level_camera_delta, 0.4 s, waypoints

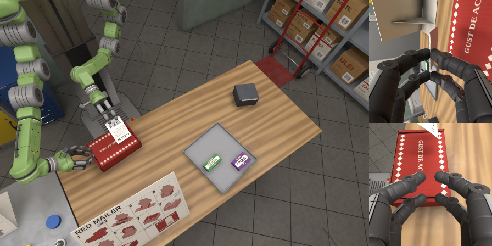R -393 1002 353, 60 64 48, 62 0 -78, 11, tips 18 -14 146, 18 14 147, -18 14 147, -18 -14 147. L -305 968 521, 57 43 -70, -26 90 33, 0, tips 18 5 146, 18 -6 146, -18 -6 147, -18 6 146. Base. Camera 2009, 4 88 47, 100 -4 0

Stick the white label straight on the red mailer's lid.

R501500501500500500501t500500500i500500500m500501500r500500500 L501500501t500489495i500515492m500517492r500486494 B498462505
